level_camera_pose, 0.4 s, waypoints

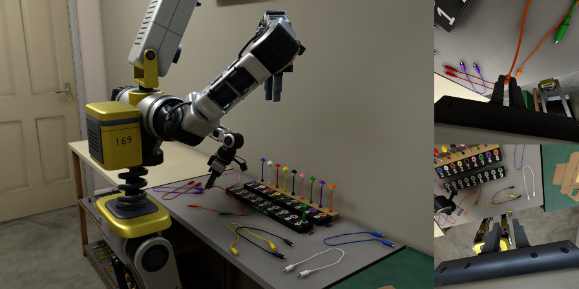R 161 172 1139, 0 100 0, 55 0 -84, 25. L -36 559 1431, -45 88 13, -28 1 -96, 11. Base. Camera 643, 0 27 96, 100 1 0
R540543535500600500555500416025 L491640608455588513472501404011 B500500500

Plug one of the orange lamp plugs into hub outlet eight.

L516633593491600501487500401000
